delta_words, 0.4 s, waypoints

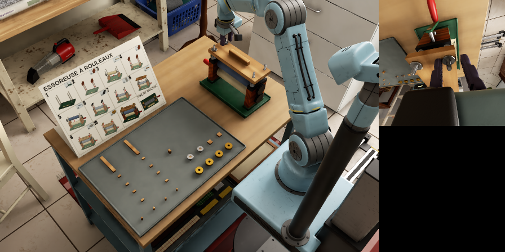R 141 969 1209, 0 100 0, 74 0 67, 33. Base. Camera 1168, 0 78 62, 100 0 0

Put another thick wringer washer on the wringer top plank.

R left 5 up 49 near 12 tipaway 0 B500500500
